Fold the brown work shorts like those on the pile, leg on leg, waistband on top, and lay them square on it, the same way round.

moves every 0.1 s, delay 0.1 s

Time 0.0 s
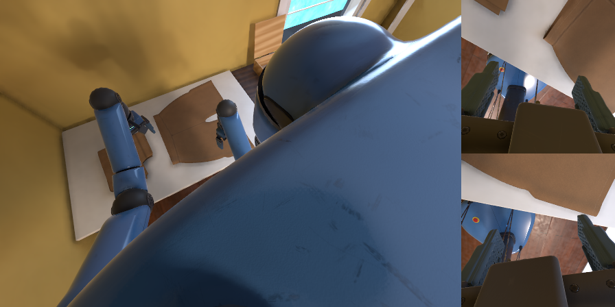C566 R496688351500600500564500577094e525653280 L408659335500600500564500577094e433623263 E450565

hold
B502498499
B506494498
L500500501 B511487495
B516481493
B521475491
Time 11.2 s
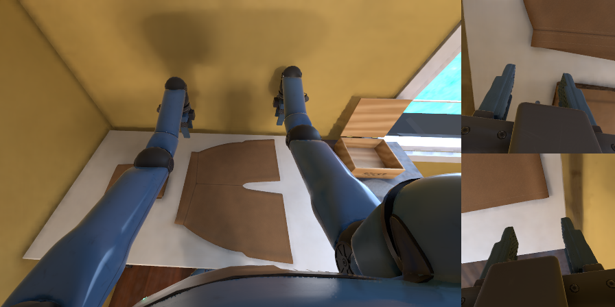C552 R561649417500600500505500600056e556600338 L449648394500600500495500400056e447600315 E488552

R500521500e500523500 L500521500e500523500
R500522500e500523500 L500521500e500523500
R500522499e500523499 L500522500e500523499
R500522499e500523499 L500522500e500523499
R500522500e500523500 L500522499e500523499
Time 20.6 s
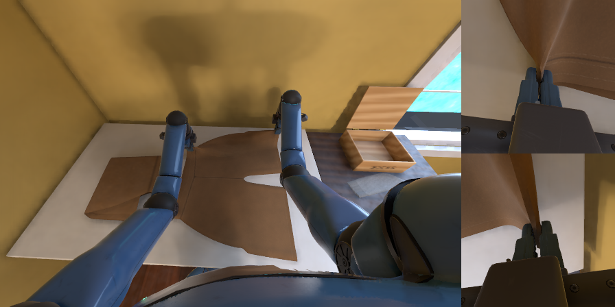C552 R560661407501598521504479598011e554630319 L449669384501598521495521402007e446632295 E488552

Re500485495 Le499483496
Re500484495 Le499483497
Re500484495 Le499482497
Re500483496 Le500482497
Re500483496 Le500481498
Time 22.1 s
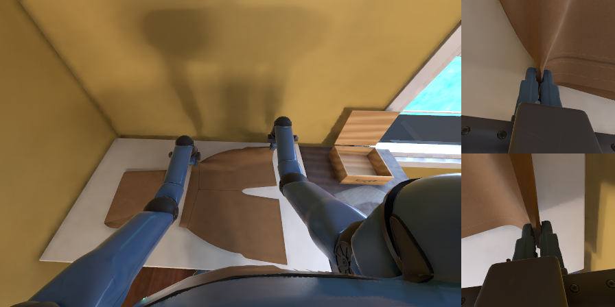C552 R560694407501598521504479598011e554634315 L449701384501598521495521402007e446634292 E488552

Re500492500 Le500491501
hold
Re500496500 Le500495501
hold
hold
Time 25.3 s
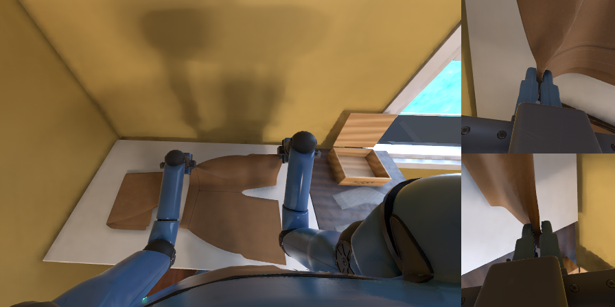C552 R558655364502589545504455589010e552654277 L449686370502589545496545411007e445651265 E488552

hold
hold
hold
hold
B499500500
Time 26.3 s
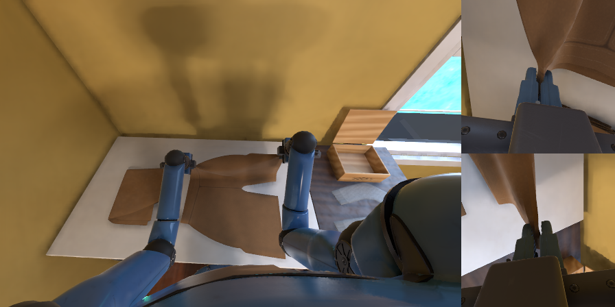C553 R558656363502590545504455589010e552654273 L449687368502589545496545411007e445650262 E488552

B447514499
B451513499
B461510500
B474507500
B489503500
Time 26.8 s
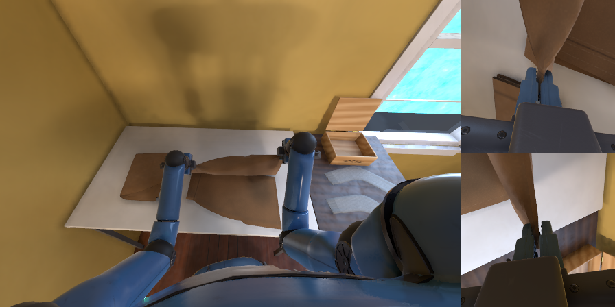C552 R558655365502589546504454589010e552655278 L449685370502589546496546411007e445651266 E488552

hold
hold
hold
hold
hold
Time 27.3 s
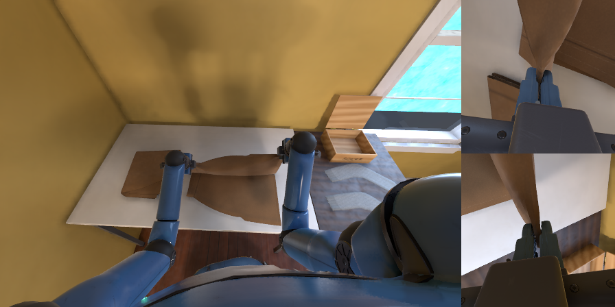C553 R558656363502589545504455589010e552654275 L449686369502589545496545411007e445651263 E488552

hold
hold
hold
hold
hold
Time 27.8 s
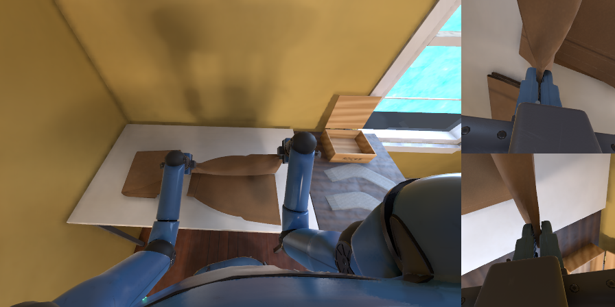C552 R558655364502589545504454589010e552654276 L449686370502589545496545411007e445651265 E488552

hold
hold
hold
hold
hold
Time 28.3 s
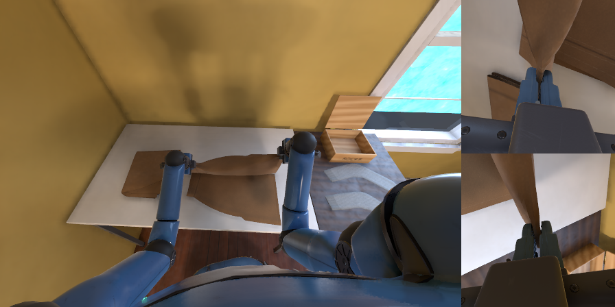C552 R558655364502589545504454589010e552654277 L449686370502589545496546411007e445651265 E488552

hold
hold
hold
hold
hold
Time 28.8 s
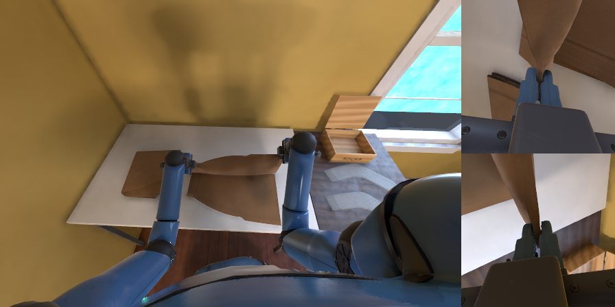C552 R558655364502589545504455589010e552654276 L449686370502589545496545411007e445651265 E488552

hold
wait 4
R500499501 L500499501 B499500500
R500500502 L500500502 B497501500
R500500504 L500500504 B496501500
R500499505 L500499505 B495501500
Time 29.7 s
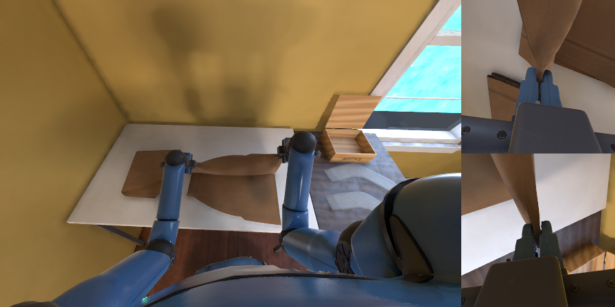C552 R558656365502589545504455589010e552654277 L449686370502589545496545411007e445650265 E488552

R501499507 L500498507 B493502500
R501499509 L501499509 B491503500
R500499509 L501499510 B490503500
R500499510 L500499511 B489503500
R501499512 L500499513 B487503500
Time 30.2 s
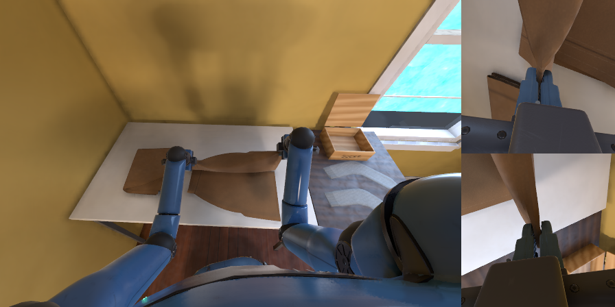C552 R558656369502589545504455589010e552653281 L449686375502589545496545411007e446649270 E488552

R501499514 L501500513 B486503500
R501499514 L501499514 B486504500
R501498515 L501499514 B486504500
R501499515 L500499515 B485504500
R501499516 L500499516 B484504500
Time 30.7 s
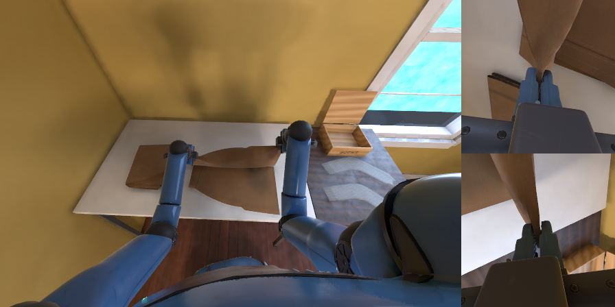C552 R559655378502589545504455589010e552651287 L449686383502589545496545411007e446645277 E488552

R501499515 L501499516 B484504500
R501499515 L501499515 B484504500
R501500515 L501499515 B485504500
R501499515 L501499514 B486504500
R500499514 L500499515 B486504500
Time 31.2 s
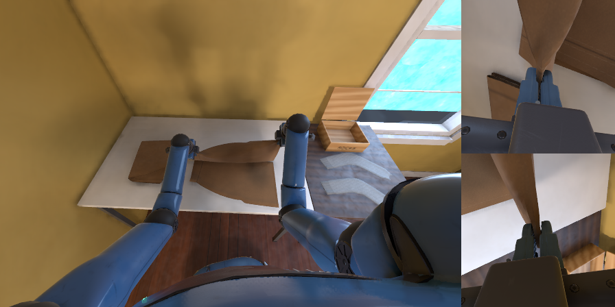C552 R559655387502589545504455589010e553648294 L450686392502589545495545411007e446639286 E488552

R500499514 L500500514 B486503500
R501499512 L500499512 B488503500
R501499510 L501499510 B489503500
R501500509 L501499510 B490503500
R500500509 L500500508 B492502501
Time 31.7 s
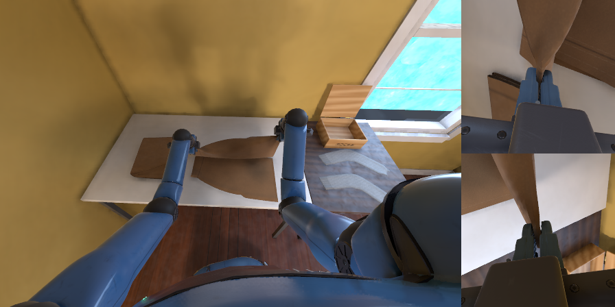C552 R559655393502589545504455589010e553645299 L450686399502589545495545411007e446633293 E488552

R500499507 L500499507 B494502500
R500500505 L500500505 B495501500
R501500503 L500499504 B496501500
R501499501
hold
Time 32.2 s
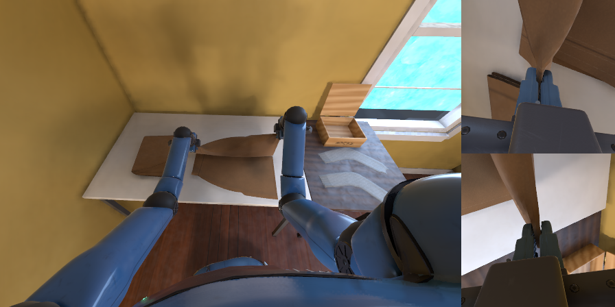C552 R560655396502589545504455589010e553644301 L450686402502589545495545411007e446630295 E488552

L500500500
hold
hold
hold
L500499499
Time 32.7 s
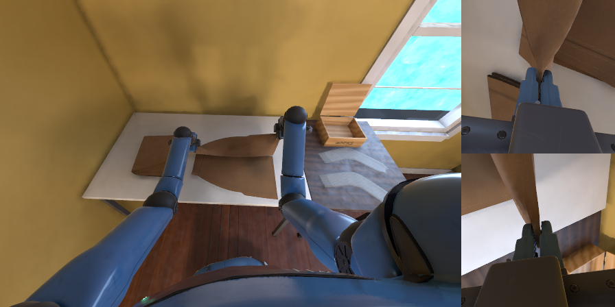C552 R560655396502589545504455589010e553644301 L450686402502589545496545411007e446630295 E488552

hold
hold
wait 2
R501501496501500500500 L500500498501500500500
R502502491 L500501497
R501503488502500500500 L500502496502500500500
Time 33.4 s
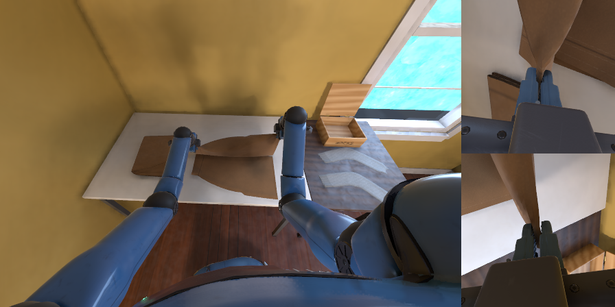C552 R560656396502589546504454589010e553644300 L450686402502589546496546411007e446631295 E488552

R500504487503500500500 L500502496503500500500
R500506485503500500500 L500503495503500500500
R500507483503500500500 L500504494503500500500
R499509482503500500500 L500504494504500500500
R499510481504501499500 L499505494504500500500
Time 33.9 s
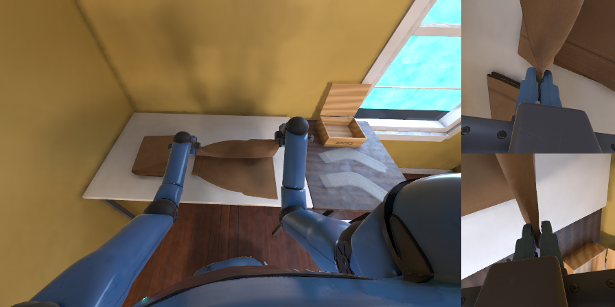C552 R560659388502586550504450586010e553649291 L450688399503587550495550413007e446635290 E488552

R499512479504501499500 L499506493504500500500
R499513478504500500500 L499506493505500500500
R499515479505500500500 L500506493505500500500
R499516479505500500500 L500507493505500499500
R499517478505500500500 L500507493505500499500
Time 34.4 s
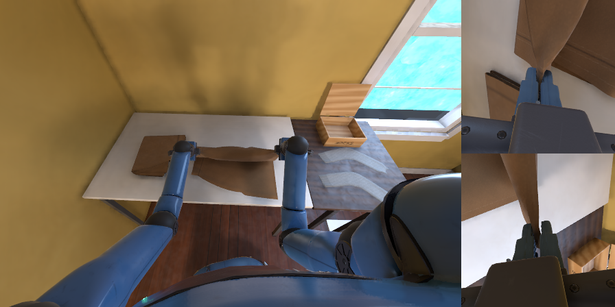C552 R559666377503582557504443582010e552655273 L450691396503582557495557418007e446641283 E488552

R499519478505500500500 L499508493505499500500
R499520480505500499500 L499508493505499500500
R499521481505500499500 L500508494506500500500
R499522481505500500500 L500508494506500500500
R500523482505500500500 L499509493505500500500
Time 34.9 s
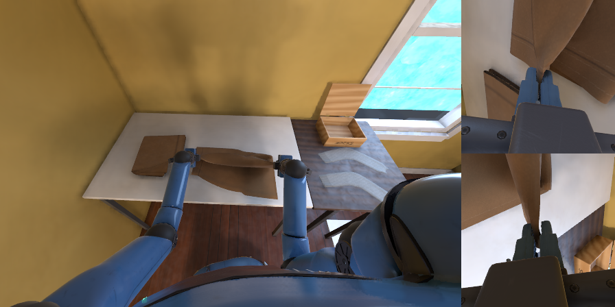C552 R559677366503577564504436576010e550657253 L450696392503576565496565424007e446646275 E488552

R500524483505500500500 L499508494505500500500
R499524485505500500500 L499509494505500499500
R499523486505500499500 L500508495505500499500
R499523487505500499500 L500508495504500500500
R499522489504500500500 L500508496504500500500
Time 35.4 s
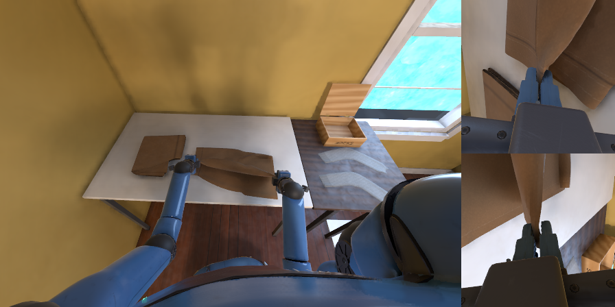C552 R558690357504570571504429570010e548656236 L450701389504570572497572430007e445649268 E488552

R500521490504500500500 L499508496504500500500
R500520492504500500500 L499507497504500500500
R500519493503500500500 L500507497504500500500
R500517495503500500500 L500507497503500500500
R500515495503500500500 L500505498503500500500
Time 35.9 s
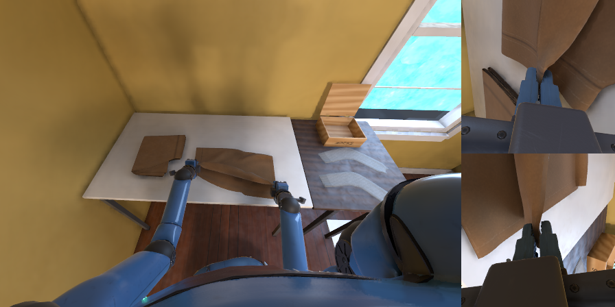C552 R558701353504565576503424564010e547654229 L450705387504564577497577436007e445651264 E488552

R500513496 L499503499
R500510497501500499500 L500503499502500500500
R500505499 L500502499
hold
hold
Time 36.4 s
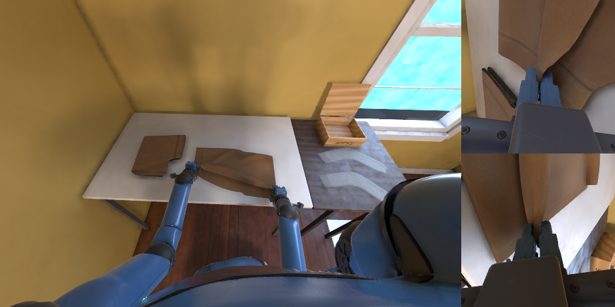C552 R558708351504562578503421562010e547654227 L450707387504561579496579439007e445651263 E488552

hold
hold
hold
L500500501
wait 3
R500498501500500500514 L499498501500500500511
R500497502500500500520 L499496502500500500522
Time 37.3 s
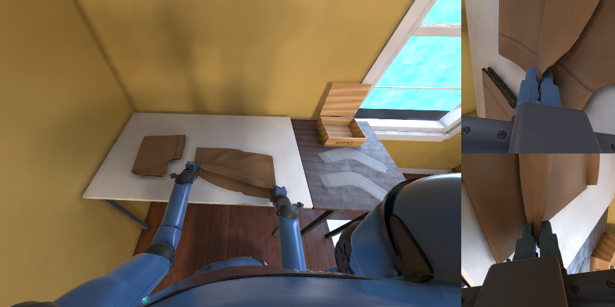C552 R558708351504562578503422562010e547654227 L450707387504561579496579439007e445651263 E488552

R500496503 L500495503
R500496503500500500523 L500496504500500500525
R500496503 L500496504
R500497502500500500509 L500496503500500500510
R500497502 L500496502
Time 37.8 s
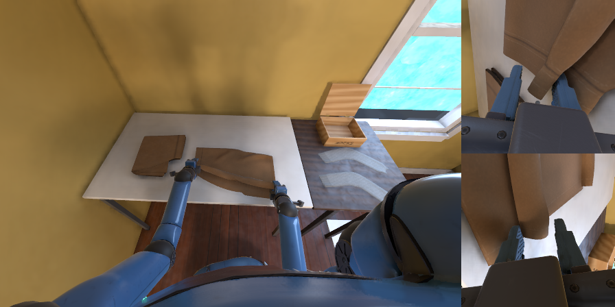C552 R558705353504562578503421562050e547654228 L450705389504561579496579439050e445651264 E488552

R500496502 L501496502
hold
L500499500
R500499497499500500500 L500499497498500500500
R500497493497500501500 L499497493497500500500
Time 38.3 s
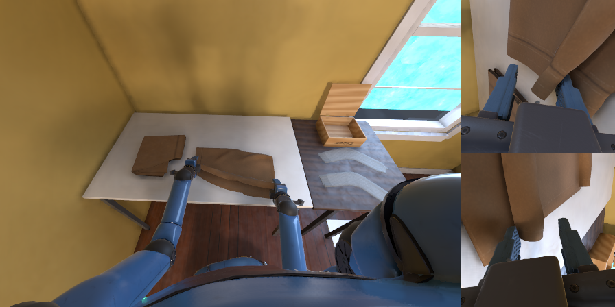C552 R558704353504562578503422562050e547654229 L450704389504562579496579438050e445651265 E488552

R500495489496500501500 L499495489496500500500
R500493487494500500500 L499493487494500500500
R499491486493500500500 L500491485493500500500
R499490485492500500500 L500490484492500500500
R499488484491500500500 L499489485491500501500
